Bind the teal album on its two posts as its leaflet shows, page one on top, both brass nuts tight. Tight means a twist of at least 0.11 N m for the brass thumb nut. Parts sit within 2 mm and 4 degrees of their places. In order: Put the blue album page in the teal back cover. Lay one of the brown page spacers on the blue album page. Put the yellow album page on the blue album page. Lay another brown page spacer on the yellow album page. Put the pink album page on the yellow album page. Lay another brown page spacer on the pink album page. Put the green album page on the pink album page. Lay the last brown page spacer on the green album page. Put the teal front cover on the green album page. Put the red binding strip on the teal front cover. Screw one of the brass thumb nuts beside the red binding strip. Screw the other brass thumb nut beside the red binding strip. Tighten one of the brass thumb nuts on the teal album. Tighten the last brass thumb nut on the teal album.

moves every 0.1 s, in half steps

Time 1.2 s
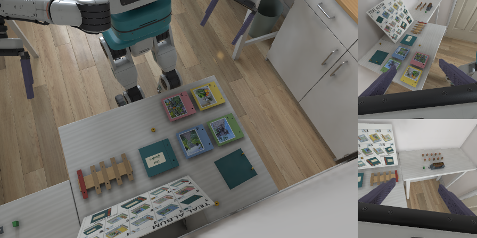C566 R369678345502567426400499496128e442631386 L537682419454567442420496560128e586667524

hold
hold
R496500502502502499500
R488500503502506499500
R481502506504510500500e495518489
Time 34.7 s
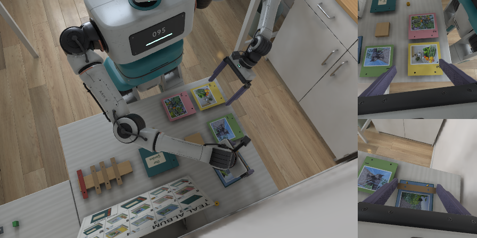C566 R566746320549584525547500412115e463692328 L547745396453585475455501589128e593667483

R499502498500500500500 L498524540502520499500
L499524522502512499500
L499516509
hold
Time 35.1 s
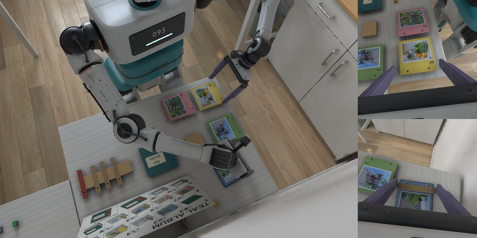C566 R566746320548584525547500412115e463692328 L547749400451585480462500592128e593668484

R500498500
hold
R503500501 L500500500
R508504503 L500506500
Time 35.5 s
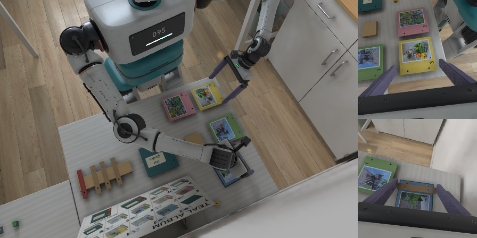C566 R567746320548584526547500412115e463692328 L547750400451585480462500592128e593668484

R514506507 L500512500
R519508509501500502500 L501516502
R517508510 L501518502
R511506506 L500516500
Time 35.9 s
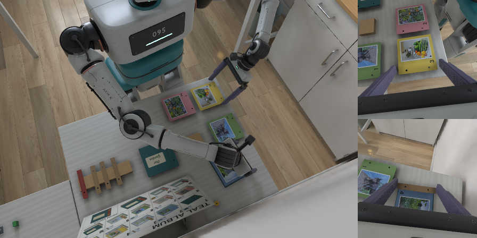C566 R570748322548584526547501412115e467690331 L547753401451585480462500592128e593668483

R504508500 L499512498
R499510498
R500514500
R500516500
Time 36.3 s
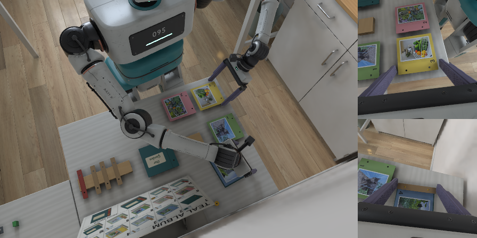C566 R571750322548584526547500412115e468691331 L547754400451585480462500592128e593669482

R500516500
R500512500
hold
hold
R500498500
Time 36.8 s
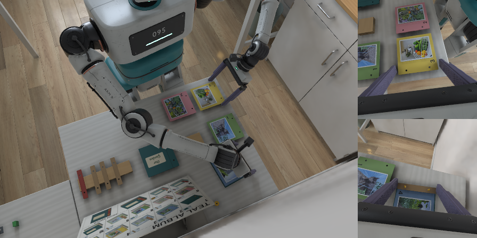C566 R571752322548584526547500412115e469692332 L547754400451585480462500592128e593669483

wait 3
R499500498
hold
R499502498
hold
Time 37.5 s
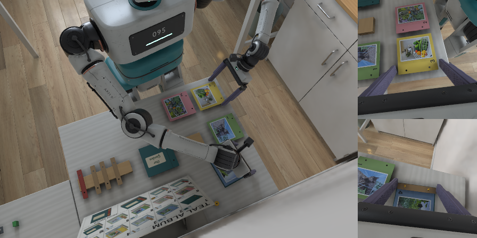C566 R570752322548584526547500412115e468692332 L547754400451585480462500592128e593669483

hold
hold
R500510500 L500500500500500500482
R500518500500500500510
R500514500500500500508
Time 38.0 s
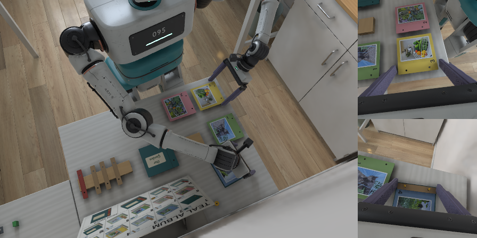C566 R570754322548584526547500412115e469692333 L547754400451585480462500592128e593669483

hold
hold
R500498500
R500488500
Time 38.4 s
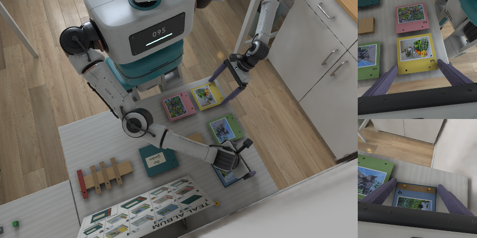C566 R570755322548584526547500412123e469692333 L547754400451585480462500592119e593669483

R496474502500500500505
R484454503
R464444502 L500498500
R435456506 L500488500
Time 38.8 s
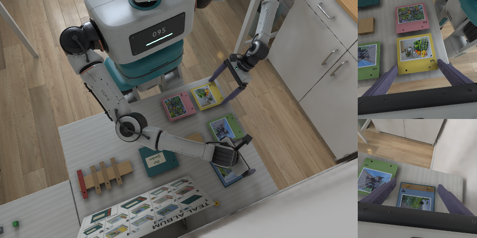C566 R567746322548584525547500412123e463692328 L547754400451585480462500592119e593669483

R409478511502502499500 L500474496
R396492512e391540468 L505458472
R394500511 L510452446500498500500e517500462
R396504512503502501500 L515466418
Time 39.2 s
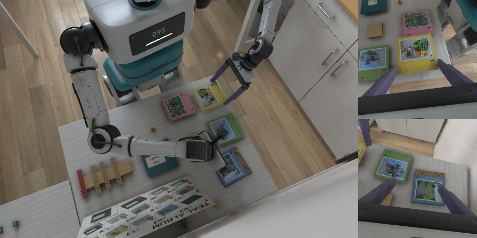C566 R545743324549584524546499411128e439699320 L548746394451585479461500592119e594668479

R394502512 L520486398500496500500
R395502510 L519496392500496500500
R395502508501500502500 L521498391497494499500
R395502504501502502500 L521500391
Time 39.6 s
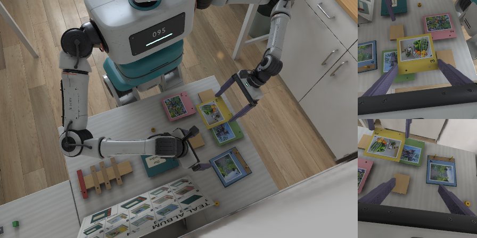C566 R523743327549584523544499410128e416701319 L552744371452585479459499591119e599673458

R395502499 L521500391497496499500
R395502495503502501500 L521502391499494498500e494506405
R396502490 L521500391499494498500
R396502486 L523500390497496499500
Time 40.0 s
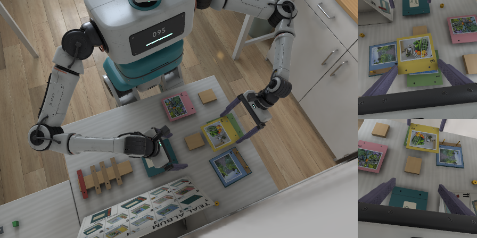C566 R500743326549584523542500409128e393697322 L557744347452585477456499590119e598675437

R396502481500502500500 L521502391497496499500
R398502476 L520502398497494499500
R399502473503502501500 L518504410
R402502468503502501500 L515512439
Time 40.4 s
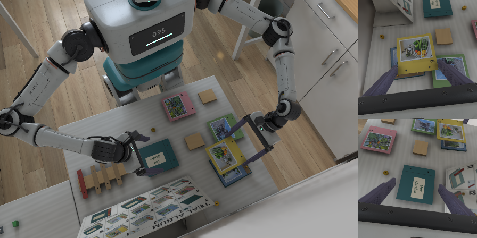C566 R477743321550584522541500409128e372686330 L561744326452584476454499589119e590677416

R402502464 L510516467499498498500
R402502464500502500500 L506512489
R403504465 L503506497499498498500
R412514468501502502500
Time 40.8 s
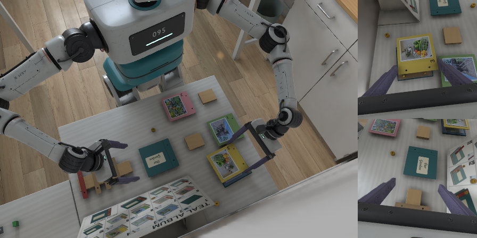C566 R455744313551584522540500408128e360670338 L562747321453585475453500588119e588678412

R427522472501502502500
R454526483
R477526492
R493516499
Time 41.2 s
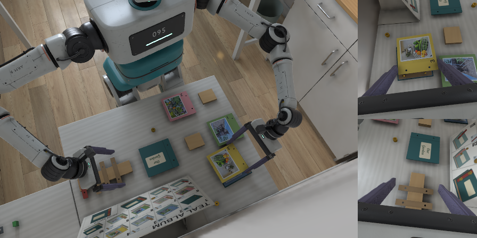C566 R444749309550584521539500408128e358665340 L562747321454585475452500588119e588678412

hold
hold
hold
R500506500 L504500498
R501510502 L509502496
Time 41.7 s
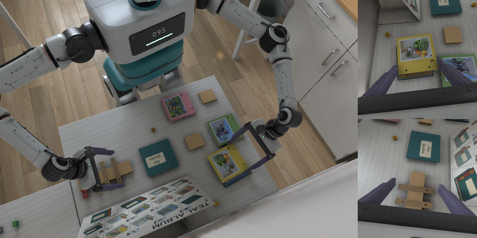C566 R444750309550584521539500408128e358665340 L562747321454585475452500588119e588678412

R501514502 L515504494
R500516500 L519506494
R500514500 L517506495
R500512500 L512504497
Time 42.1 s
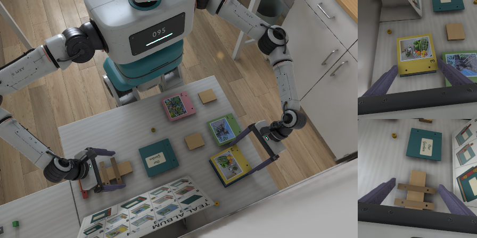C566 R444753309550584522539500408128e358667340 L566748320454585475453500588119e586679410

L506506498
L502508499
L500510500
L500512500
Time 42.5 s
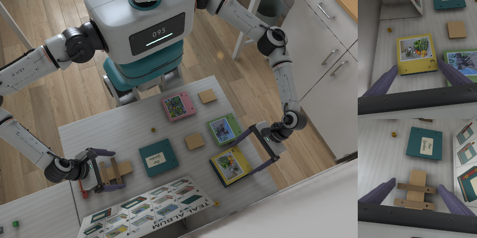C566 R444754309550584521539500408128e359667340 L567749320454585475452500588119e586680410

L500516500
L500516500
L500510500
hold
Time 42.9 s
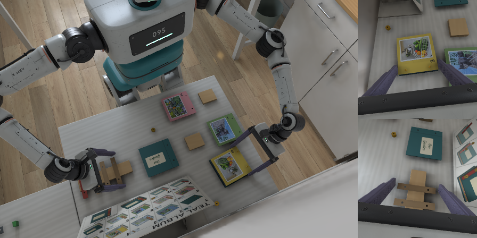C566 R444754309550584521539500408128e359667340 L567752320454585475452500588119e585681409

hold
L500508500
R500500500500500500478 L500516500500500500510
L500514500
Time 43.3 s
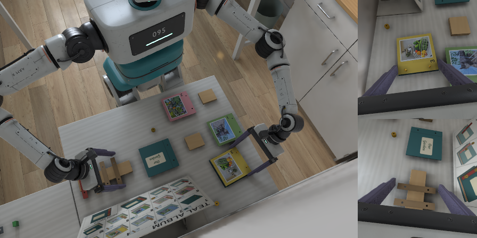C566 R444754309550584521539500408128e359667340 L567755320454585475453500588123e585682409

hold
L500500500
hold
hold
R500498500 L500498500
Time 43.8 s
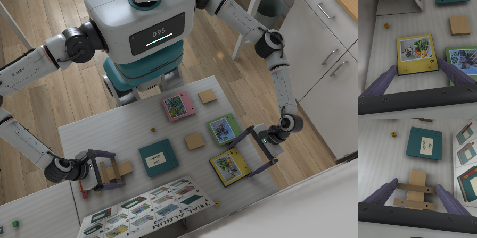C566 R444754309550584521539500408115e359667340 L567755320454585475452500588128e585682409

R500488500 L500488500
R503474503 L499474503
R524460511 L489454515
R552454519 L476444530
